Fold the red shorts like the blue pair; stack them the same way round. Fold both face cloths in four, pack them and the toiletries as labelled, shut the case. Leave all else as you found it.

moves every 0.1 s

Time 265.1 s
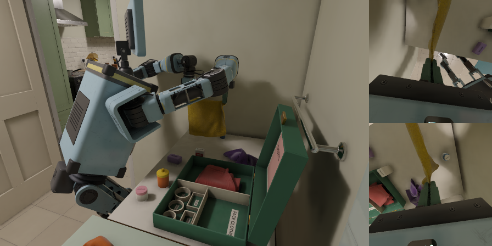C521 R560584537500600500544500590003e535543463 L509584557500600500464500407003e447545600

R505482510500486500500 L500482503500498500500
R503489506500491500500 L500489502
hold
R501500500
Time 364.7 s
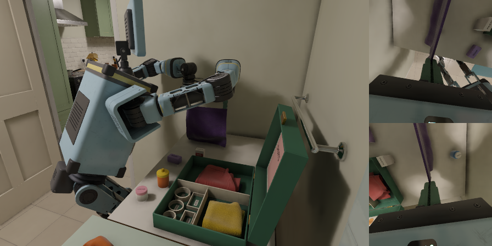C521 R558590524501600500534499594002e537546451 L508595543500600500466500406003e450543594

R492511481e501500478 L493511481
R493513482e502506480 L493513481
R493515482e502509480 L493515482
R493518482e501508481 L494517483e505502494
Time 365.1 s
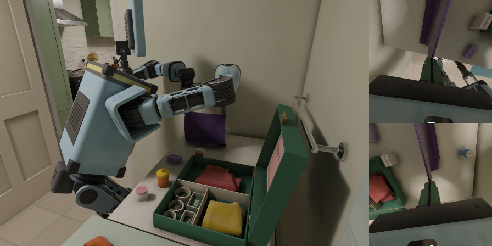C521 R555597516500600500535500594002e538548441 L505601534500600500466500406003e452545591

R493519483 L494518483e505502493
R494519484 L494519484e506507494
R495518485 L494519485
R495516487 L495517486
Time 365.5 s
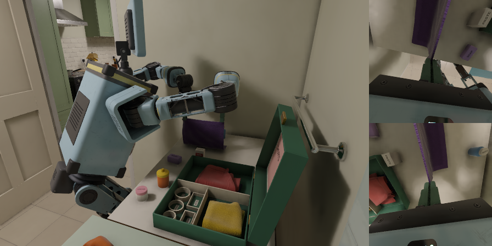C521 R553605509500600500534500594002e538551433 L503609528500600500466500406003e455547588

R494516487 L495516487
R495516487 L495515487
R495515488 L496515487
R495515488 L496515488
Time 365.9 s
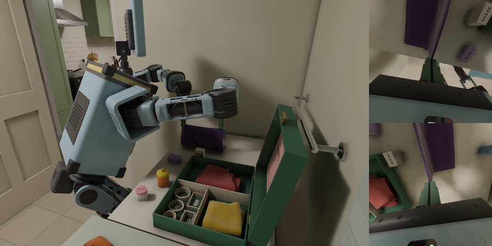C521 R550612504500600500534500594002e538555427 L501616522500600500466500406003e457550586

R496514489 L496515489
R496514490 L496514490
R497512491 L496512491
R498507495 L498507495
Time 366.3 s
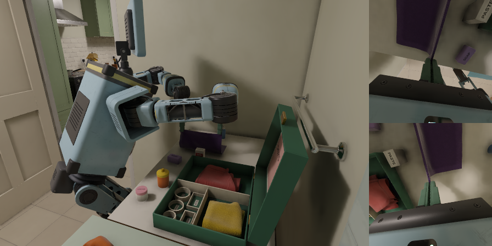C521 R549617499500600500534500594002e537558422 L499622518500600500466500406003e459553583

hold
R500500500
L500500500
hold
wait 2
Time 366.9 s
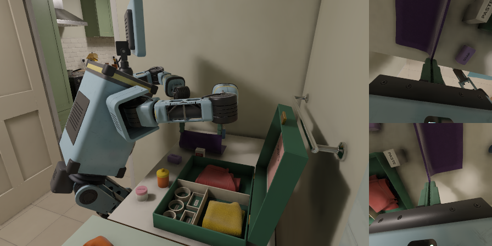C521 R549618499500600500534500594002e537558422 L499622517500600500466500406003e459553583

R504504509497500501500 L504504509497500501500
R509509518494500502500 L508507517494500502500
R511512522492500503500e507498538 L510510520493500503500
R510512520492500503500 L509510518493500503500
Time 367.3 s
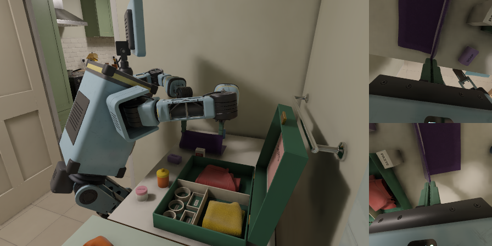C521 R552621505497600493535508593002e539558433 L502625523497600493466492406003e457558588

R509511518493499502500 L508510516493500502500
R509513516493499502500 L508511515493500502500
R509514516494500502500 L508512515493500502500
R508515515494500502500 L507514514493500503500
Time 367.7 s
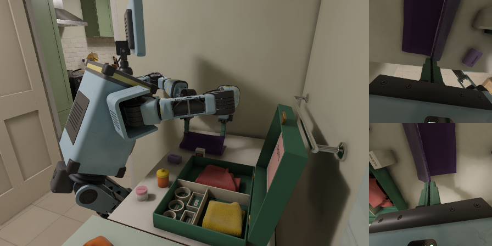C521 R556626513493598482534519592002e540560448 L505630530494598482466481408003e455564594

R507516514494500502500 L506514513493500503500
R507517513494500502500 L506514512494500502500
R507517512493500502500 L506515512494500502500
R507517512493500502500 L505515511494500502500
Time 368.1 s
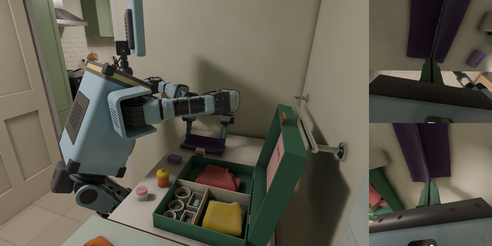C521 R559634519490596473533529590002e539565462 L508636535490596473467471410003e453572597

R506517512495500501500 L505514511494500502500
R505516512496500501500 L504513511494500502500
R505516511496500501500 L503513510494500502500
R505516511495500501500 L503512510494500502500
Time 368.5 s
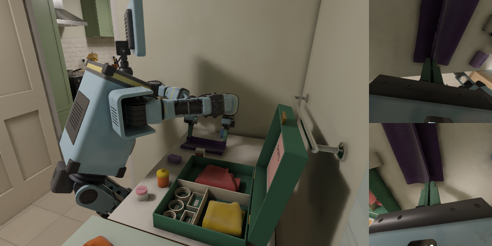C521 R561641524487593466532537587002e535571475 L510642540487592464468462413003e451578598

R505516511495499501500 L503512510495500502500
R504515510496499501500 L503511509495500502500
R503509505 L502507505
hold
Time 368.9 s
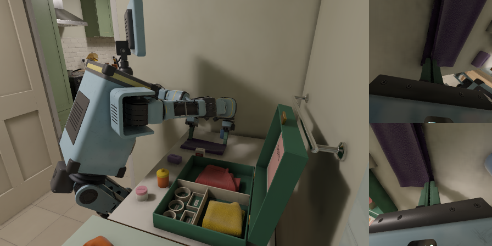C521 R562647528485591460531542585000e529578487 L511647544485589457469455416003e450583598

L500500499500500500500
R500500500
hold
hold
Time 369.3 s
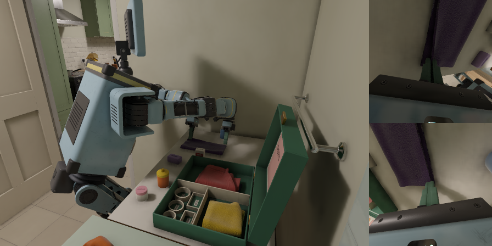C521 R562647528486591460531542585000e529578487 L511647544485589457469455416003e450583598

R501489501502500499510 L501498502500500500511
R502477502505500498500 L502496505500500500513
R502473501506500498500 L503492508501500500500
R500477501505501499505 L504488509502500500500
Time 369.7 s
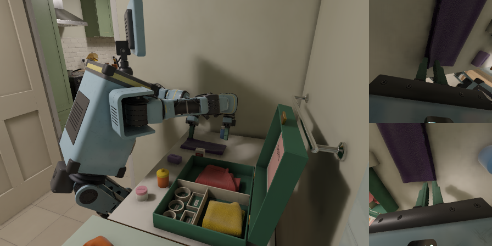C521 R563639528488593466532536588010e532572481 L512645546485589458469455416016e450582598

R498478500505507497500 L504483509502500499500
R496479498505512495505 L502480507503500499505
R495479495505514495500 L498477505506500498500
R492480493505514495505 L494475502509500496504
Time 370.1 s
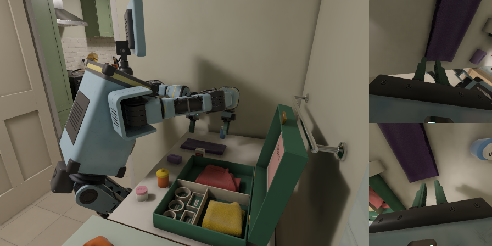C521 R562630528490596474547527584020e536565471 L512636549486592463468461414021e450576600

R490482492505514495500 L489473502510500496500
R489484491505514495505 L485472502511500496503
R490488492505514495500 L485471502511500496500
R491493494505514495500 L486470502510500497500
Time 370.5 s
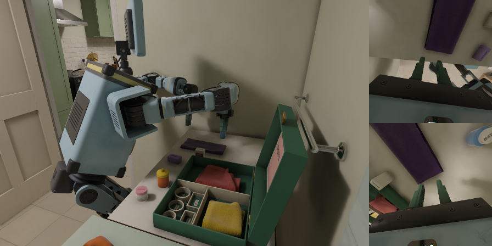C521 R557623524494599484565516574030e539559458 L507624550493597479466477409028e447564604

R492497495503515497500 L488469502509500497500
R492499496502516498504 L491469502508500497500
R491500497501516499500 L492469503507500498500
R491500497501516499500 L492468503507500498503
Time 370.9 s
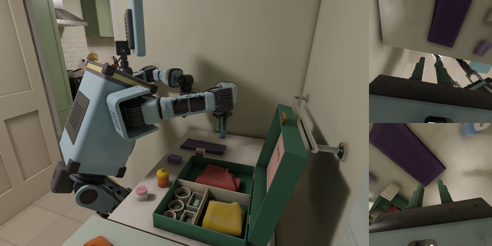C521 R554622522495599489582510557034e540558452 L502610551497600491466491406028e444553605

R491500497501516499500e500495492 L493467502507500498500e496472495
R492500497501517499503 L495469502506500498500
R492500497501517498500 L497481501504500499500
R491501497501516498500
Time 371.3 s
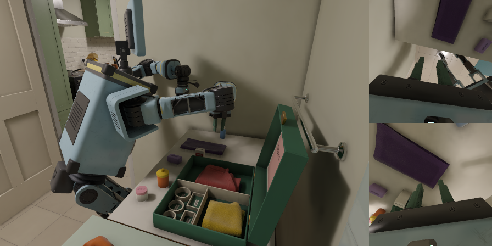C521 R550622521495600492594507535037e540557449 L500598552500600500466500406031e442543603

R491501498501516499500
R491501498501516499504
R491500498501516499500
R492500499501516498500
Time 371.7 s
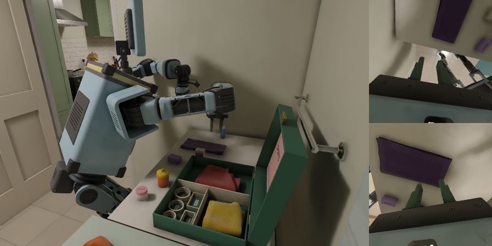C521 R546622520496600495599504511041e540557445 L500598552500600500466500406031e442543603

R492501500501517498500
R491501500502517499503
R491501500502516499500
R491501501501516499500e500494498
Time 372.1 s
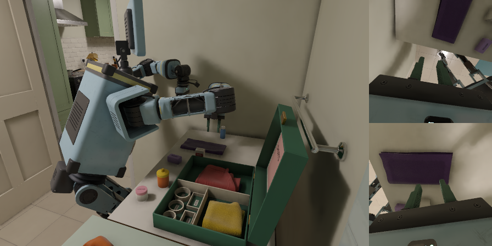C521 R542623520498600499599502486044e540556443 L500598552500600500466500406031e442543603

R491501501501516499500e500494500
R492501501501515498500
R495501501500509499500
R498501500500503500503
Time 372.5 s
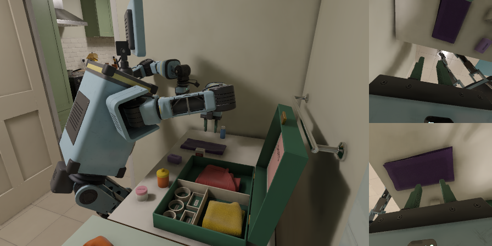C521 R539623520500600500594500466044e540555443 L500598552500600500466500406031e442544603

hold
hold
hold
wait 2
R492516504
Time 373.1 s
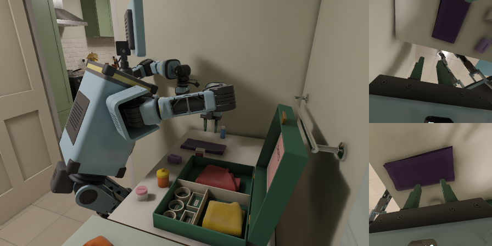C521 R539623520500600500594500466047e540555443 L500598552500600500466500406031e442544603

R484531508
R483534509
R486530508500500500500
R489528506
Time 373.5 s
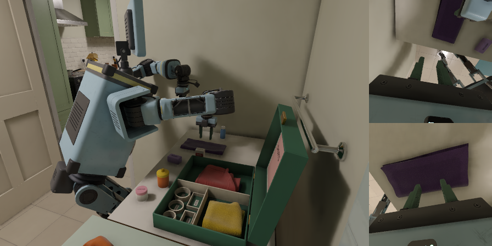C521 R532637524500600500594500466047e540561449 L500598552500600500466500406031e442544603

R493525504
R497522502
R499520500
R500517499
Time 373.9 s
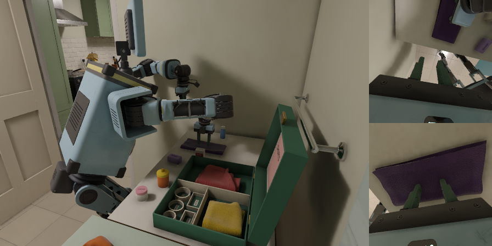C521 R530647525500600500594500466047e541566451 L500598552500600500466500406031e442544603

R500513500e500503502
R500508500500500500497
hold
hold
hold
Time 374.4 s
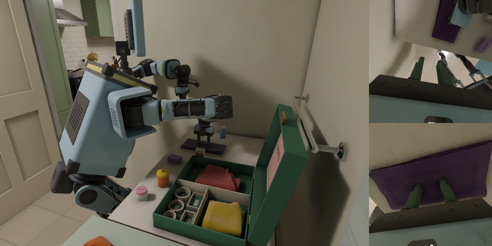C521 R531649525500600500594500466044e541567452 L500598552500600500466500406031e442544603

hold
R500505500500500500490
hold
hold
hold
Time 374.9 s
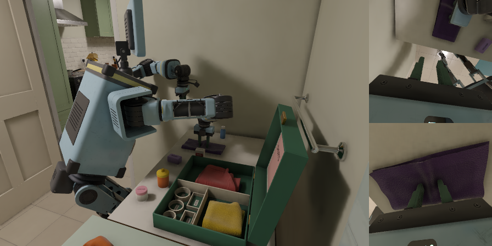C521 R531649525501600500594499466035e541567452 L500598552500600500466500406031e442544603

R500505499500500501490
R500505499500500501490
R500505499499500501497
hold
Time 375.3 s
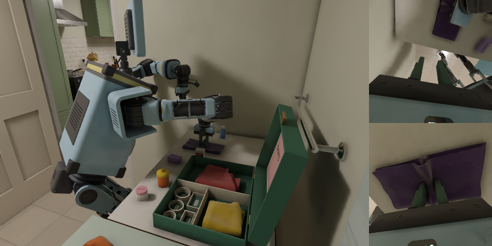C521 R531649525500600500594500466023e541567452 L500598552500600500466500406031e442544603

R499505499500500500500
hold
R500505499500500500490
R500505499499500501490
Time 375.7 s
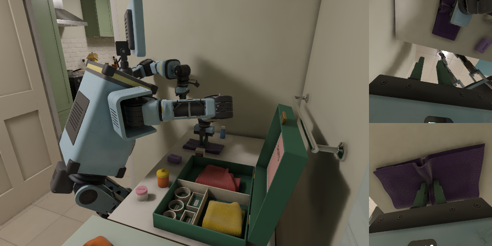C521 R531649525501600501594500466015e541567452 L500598552500600500466500406031e442544603

R499505499499500501496
hold
R499505499500500500493
R499505499500500500493
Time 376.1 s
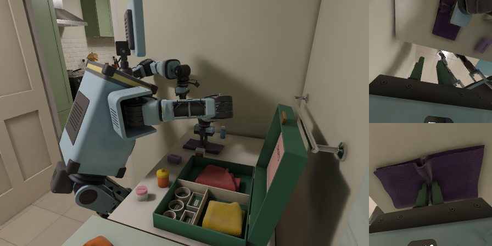C521 R531649525500600500594500465010e541567452 L500598552500600500466500406031e442544603

R500505499500500500495
R500505499499500501495
R500505499499500501495
hold
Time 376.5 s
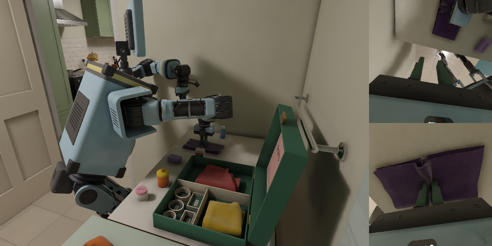C521 R531649525500600500594500466009e541567452 L500598552500600500466500406031e442544603

hold
R500500499
R500495499
R500490499
R500486499
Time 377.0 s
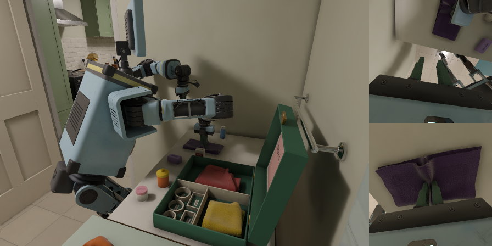C521 R531647525500600500594500466009e541566452 L500598552500600500466500406031e442544603

R500484500
R500482500
R502480500
R502479499
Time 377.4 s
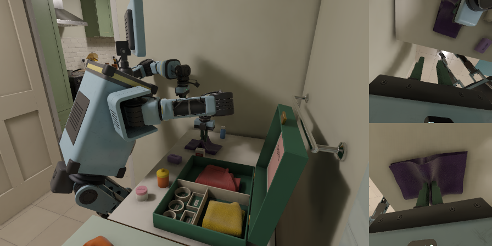C521 R531639524500600500594500466009e540562450 L500598552500600500466500406031e442544603

R503478498
R505476498
R506474497e498484495
R507472497
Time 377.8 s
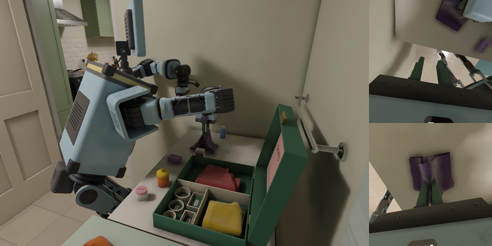C521 R533628523500600500594500466009e540557448 L500598552500600500466500406031e442543603

R508470497
R508470495
R509467495
R509468496
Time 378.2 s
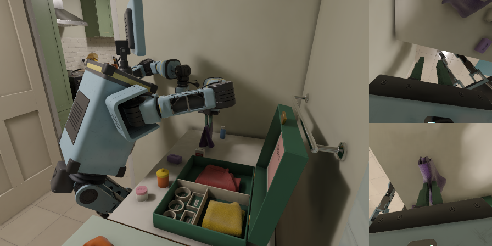C521 R537615522500600500594500466009e539551444 L500598552500600500466500406031e442543603

R506479498
hold
hold
hold
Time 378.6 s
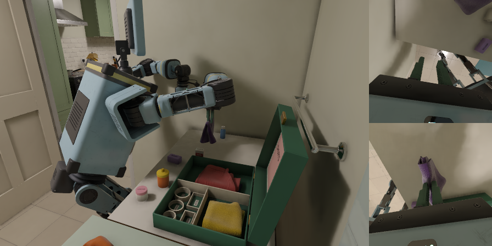C521 R538609521500600500594500466009e539549443 L500598552500600500466500406031e442543603

hold
hold
hold
hold
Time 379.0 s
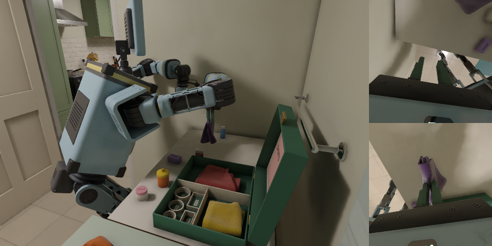C521 R538609521500600500594500466009e539549443 L500598552500600500466500406031e442543603

hold
hold
hold
hold
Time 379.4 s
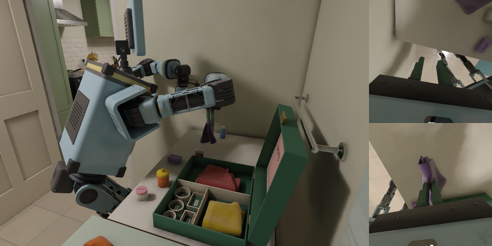C521 R538609521500600500594500466009e539549443 L500598552500600500466500406031e442543603

hold
hold
hold
hold
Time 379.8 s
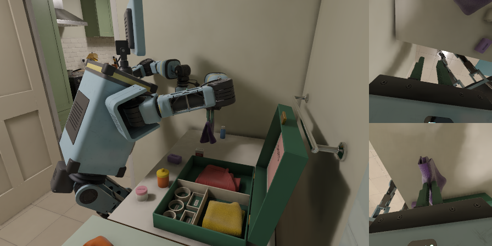C521 R538609521500600500594500466009e539549443 L500598552500600500466500406031e442543603

hold
hold
hold
hold
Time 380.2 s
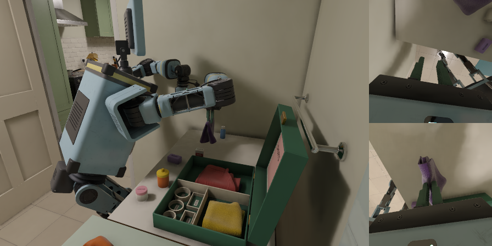C521 R538609521500600500594500466009e539549443 L500598552500600500466500406031e442543603

hold
hold
hold
hold
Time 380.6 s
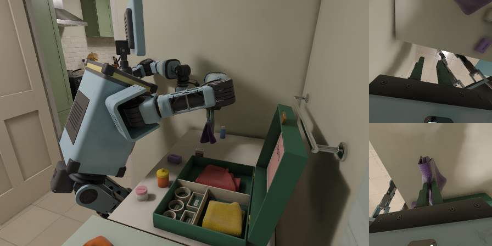C521 R538609521500600500594500466009e539549443 L500598552500600500466500406031e442543603

R506490495501507500500
R513479490500513500500
R516475487500515500500
R516478487500516500500
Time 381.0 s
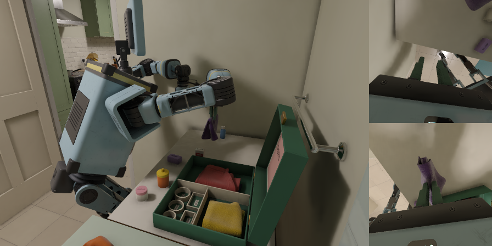C521 R542602517500600500588500452009e538547439 L500598552500600500466500406031e442543603

R515482487500516500500
R515484487500515500500e496491489
R515487488500515500500
R515488488499515500500
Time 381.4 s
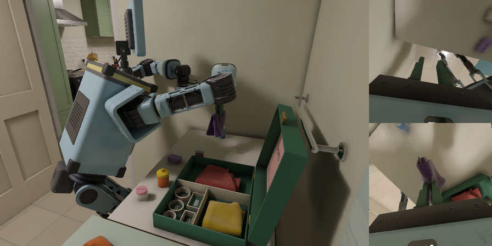C521 R549595512500600501574500433009e537544435 L500598552500600500466500406031e442544603

R514490487499515500500
R513492487500515500500
R513493487500514500500
R514493488500514500500
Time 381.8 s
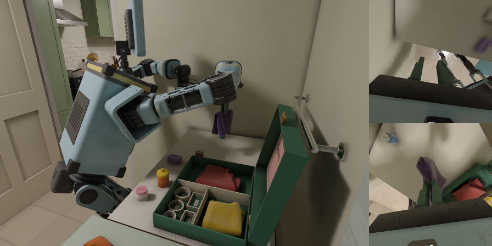C521 R555591506500600500558500418008e536543431 L500598552500600500466500406031e442544603

R513495488500515500500
R511497488500514500500
R507499492500509500500
R503500498
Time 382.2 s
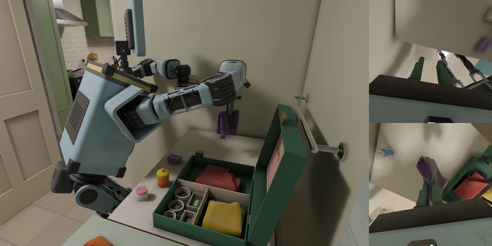C521 R560590502500600500542500409008e535543428 L500598552500600500466500406031e442544603

hold
hold
hold
hold
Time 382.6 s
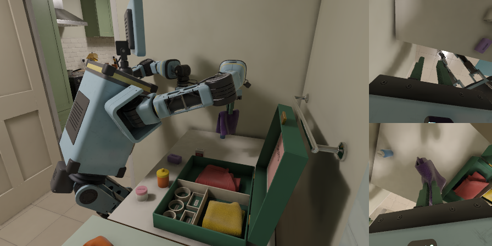C521 R560590502500600500542500409008e535543428 L500598552500600500466500406031e442544603

B500500496
B500500488
B500500476
B499500465
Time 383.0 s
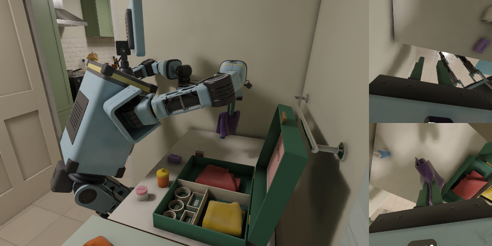C521 R561590496500600500539500408008e533543423 L502598548500600500462500407031e447544602

B499500454
B500500445
B500500438
B499500432
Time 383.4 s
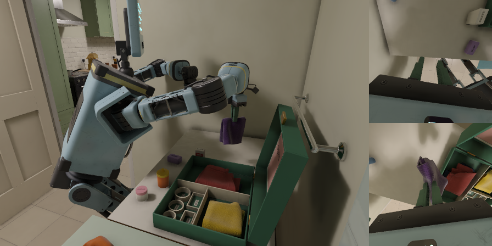C521 R560590471500600500523500403008e521543404 L511598532500600500448500415031e465544594

B499500428
B499500424
B499500423
B499500424
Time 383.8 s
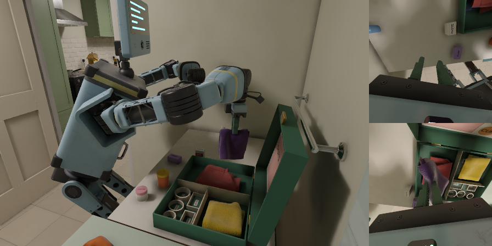C521 R552590437500600500500500400008e499543380 L518598507500600500430500429031e487544578

B499500426
B500500429
B500500435
B499500442
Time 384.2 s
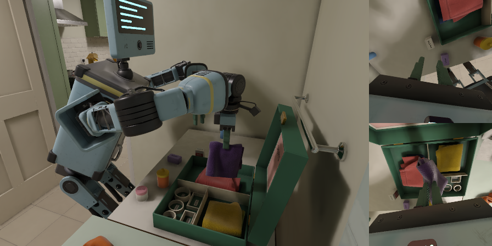C521 R538590406500600500479500402008e473543363 L520598482500600500416500446031e505544558

B499500451
B500500460
B500500470
B500500482
